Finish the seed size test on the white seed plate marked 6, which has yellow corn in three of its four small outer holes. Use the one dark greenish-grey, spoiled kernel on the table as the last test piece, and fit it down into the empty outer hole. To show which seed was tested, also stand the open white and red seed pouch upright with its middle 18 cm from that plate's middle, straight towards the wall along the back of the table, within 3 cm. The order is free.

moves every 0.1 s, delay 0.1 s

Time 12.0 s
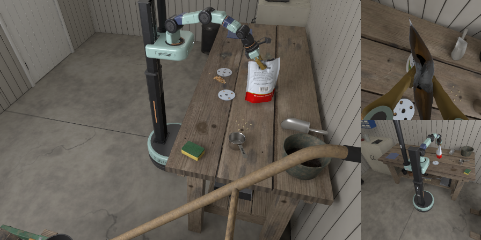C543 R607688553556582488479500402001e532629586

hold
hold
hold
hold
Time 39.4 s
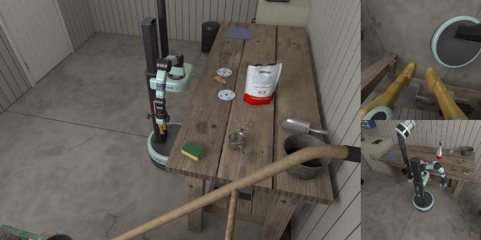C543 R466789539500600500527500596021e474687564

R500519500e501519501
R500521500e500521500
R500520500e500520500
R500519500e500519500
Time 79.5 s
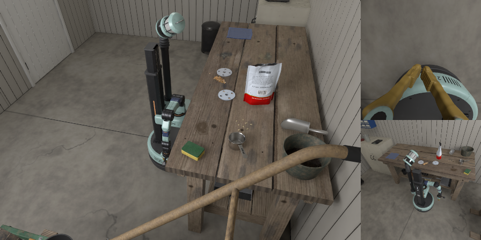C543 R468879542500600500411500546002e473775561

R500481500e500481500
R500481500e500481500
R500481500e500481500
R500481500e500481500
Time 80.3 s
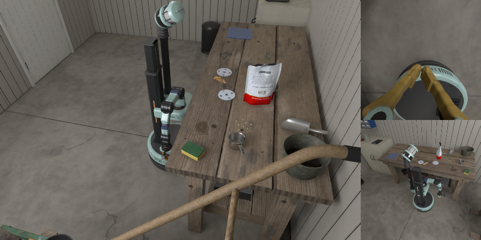C543 R468863542500600500411500546002e473759561

R500481500e500481500
R500480500e500480500
R500480500e500480500
R500480500e500480500
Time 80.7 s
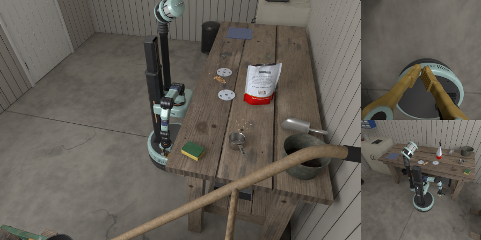C543 R468855542500600500411500546002e473750561

R500480500e500480500
R500480500e500480500
R500482500e500481500
R500484500e500484499
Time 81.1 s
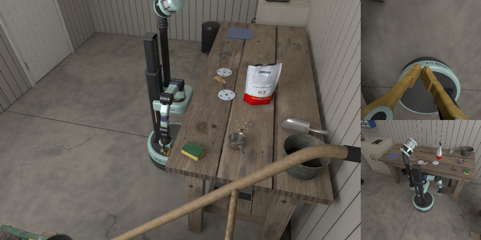C543 R468846542500600500411500546002e473742561

R500487500e500487499
R500491500e500490499
R500494500
hold
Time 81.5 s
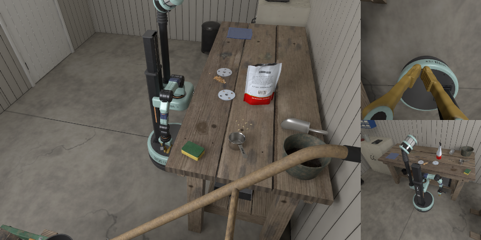C543 R468842542500600500411500546002e473736561

hold
hold
hold
R500498500
R500495500e500495500
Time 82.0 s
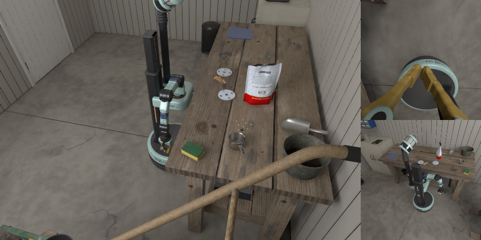C543 R468841542500600500411500546002e473735561

R500490501e500490500
R500485500e500485500
R500481500e500481500
R500477500e500477500
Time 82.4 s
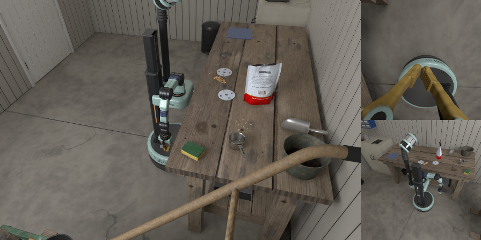C543 R468836542500600500411500546002e473731561

R500473500e500473501
R500474500e500474501
R500477500e500477500
R500477500e500478500
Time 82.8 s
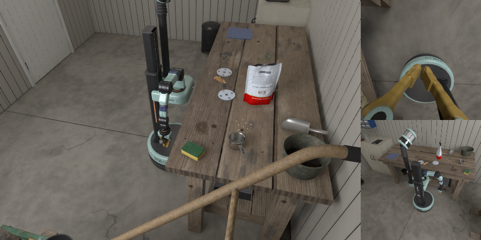C543 R468825542500600500411500546002e473721561

R500479500e500479500
R500479500e500479500
R500478500e500479500
R500481500e500481500
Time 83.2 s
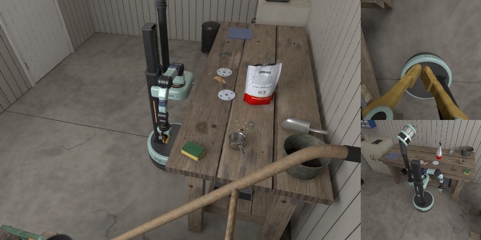C543 R468816542500600500411500546002e473712561

R500482500e500482500
R500482500e500482500
R500481500e500481500
R500481500e500481500
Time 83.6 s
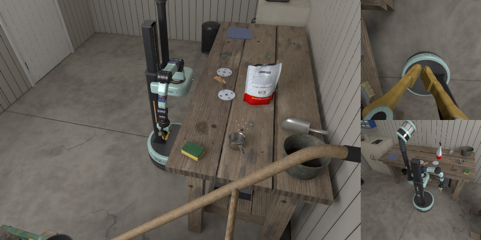C543 R468808542500600500411500546002e473703561

R500481500e500481500
R500482500e500482500
R500483500e500483500
R500483500e500483500
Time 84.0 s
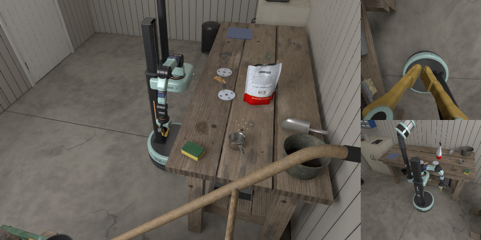C543 R468800542500600500411500546002e473695561

R500482500e500482500
R500482500e500482500
R501483500e500483500
R501483500e500483500
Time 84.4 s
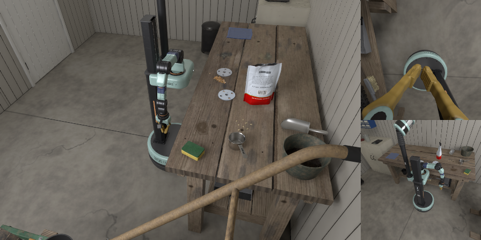C543 R468793542500600500411500546002e473688561

R500482500e500482500
R500482500e500482500
R500484500e500484499
R500488500e499488499
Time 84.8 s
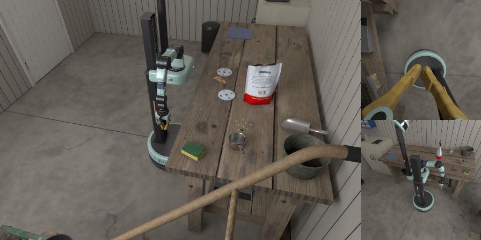C543 R468785542500600500411500546002e473680561

R500494500e499493499
hold
hold
R500499500
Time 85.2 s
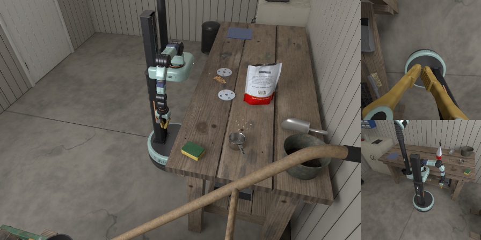C543 R468783542500600500411500546002e473677561

hold
hold
R500492500
R499483500
R499474499
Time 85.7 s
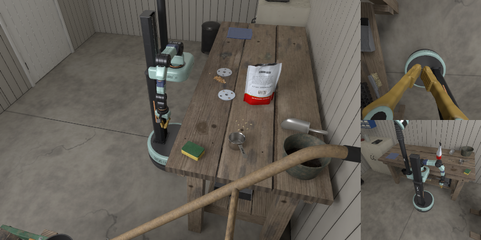C543 R468782542500600500411500546002e473676561

R499467499
R499460499
R499456498
R500454497
